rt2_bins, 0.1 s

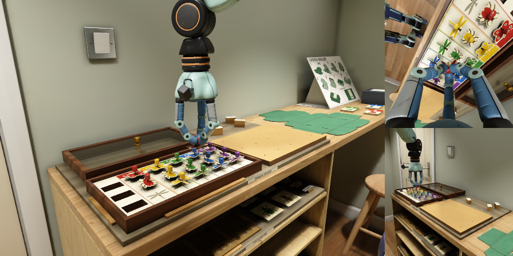R 390 185 111, 0 -1 -100, 100 7 0, 5, tips 0 -12 145, 8 5 146, -9 5 146. Base. Camera -35 561 291, 74 -62 -27, -65 -76 -3

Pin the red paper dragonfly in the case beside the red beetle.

0 124 146 128 128 128 135 255 128 128 128 128 128 128 128 128 128 128 128 128
